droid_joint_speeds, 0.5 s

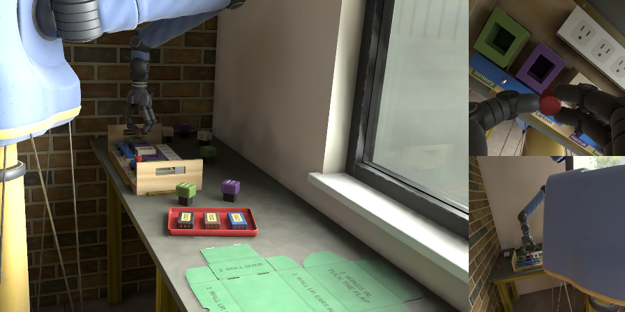R joints 105 35 -126 127 -61 -6 -79, 569 -163 983, 0 0 -100, -24 -97 0, 14, tips 0 -19 158, 15 17 160, -15 19 160. Torso joints 843. Base. Camera -1278 -1197 1518, 91 31 -28, 33 -94 6

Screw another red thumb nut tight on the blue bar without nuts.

[-0.12, -0.08, -0.01, 0.09, 0.01, -0.17, -0.36, 1.00, 0.000, 0.000, 0.000, 0.000, 0.002, 0.003, 0.000, 0.002, 0.002, -0.001, 0.000, 0.000, 0.000]
